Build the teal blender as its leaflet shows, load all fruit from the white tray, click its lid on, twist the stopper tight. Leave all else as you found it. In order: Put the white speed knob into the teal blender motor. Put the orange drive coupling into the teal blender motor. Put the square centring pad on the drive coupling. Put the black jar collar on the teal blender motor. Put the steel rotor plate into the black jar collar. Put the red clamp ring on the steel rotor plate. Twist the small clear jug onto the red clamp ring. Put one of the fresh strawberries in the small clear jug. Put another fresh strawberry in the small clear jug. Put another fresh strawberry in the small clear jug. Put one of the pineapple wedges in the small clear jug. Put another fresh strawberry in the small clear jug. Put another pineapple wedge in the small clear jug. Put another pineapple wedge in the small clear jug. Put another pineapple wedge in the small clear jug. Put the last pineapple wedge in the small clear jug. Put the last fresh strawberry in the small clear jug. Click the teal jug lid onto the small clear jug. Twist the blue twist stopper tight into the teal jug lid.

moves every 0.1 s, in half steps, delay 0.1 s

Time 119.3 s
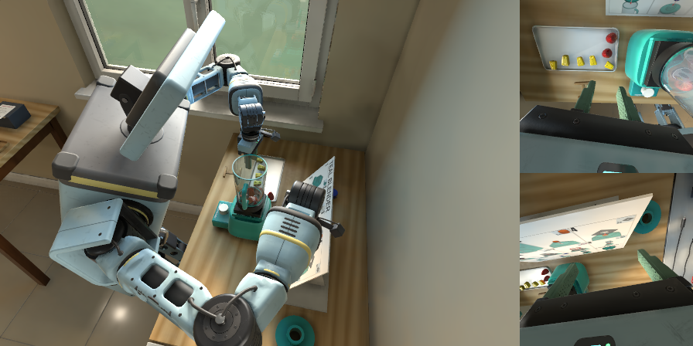C548 R531698353501600500484500401108e492644286 L498714450499600500460500408039e476661524

L501600493500534500500
L500592494498530499500
L500574497498518499500
L501550498500508500500
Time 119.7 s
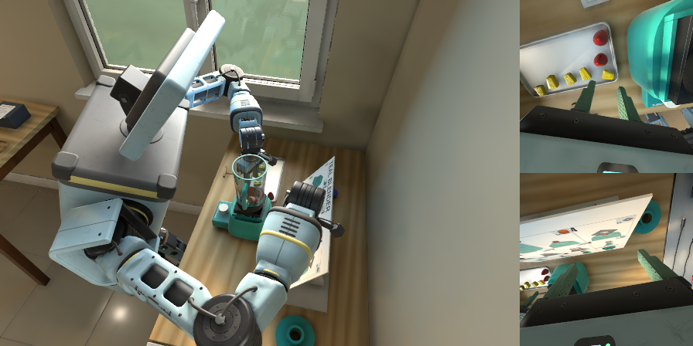C548 R531698353501600500484500401108e492643286 L497738449500600500437500422039e477671522

L501524498
hold
hold
hold
hold
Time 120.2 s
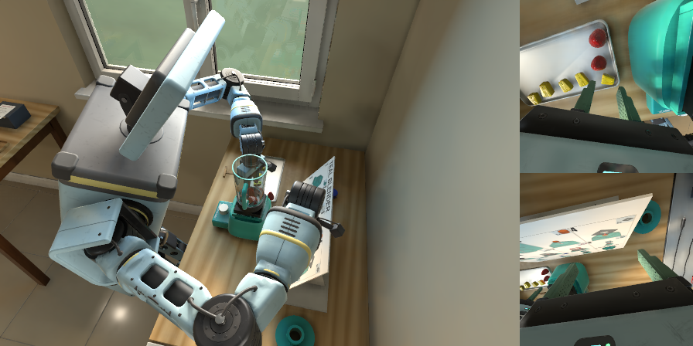C548 R531698353501600500484500401108e492643286 L498743448499600500435500424039e477675521

L497508500498492499497
L496516499498484499500
L494524498500482500500
L495530496500484500500
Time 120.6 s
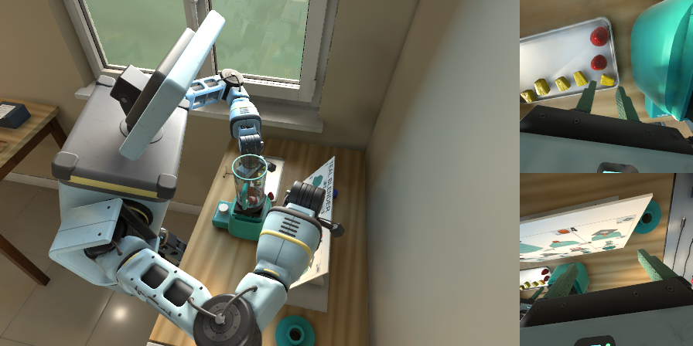C548 R531698353501600500484500401108e492643286 L497744448500600500440500420036e476676521

L497532497500490500500
L500526500500496500497
L500518503
L500512500500500500497
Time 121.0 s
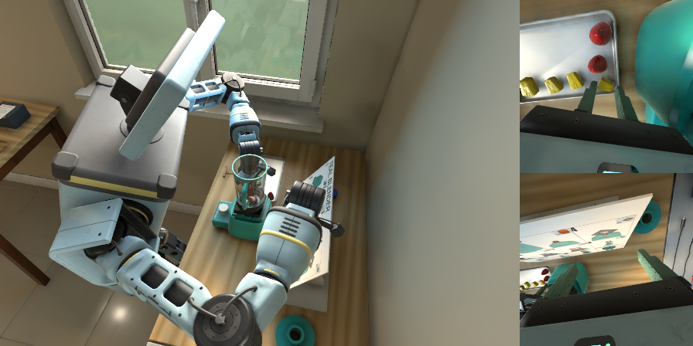C548 R531698353501600500484500401108e492643286 L496751448500600500447500415033e476680520

L500506500
L500502500500500500497
hold
L500500500500500500497
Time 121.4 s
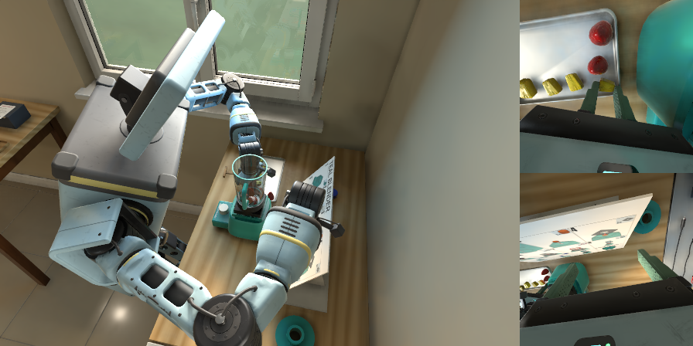C548 R531698353501600500484500401108e492643286 L496752448500600500447500415026e476680520

hold
L500500500500500500497
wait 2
L499478502
L499454502500500500497
L500426500500496500500e506460505
L503406497500492500500e509450505
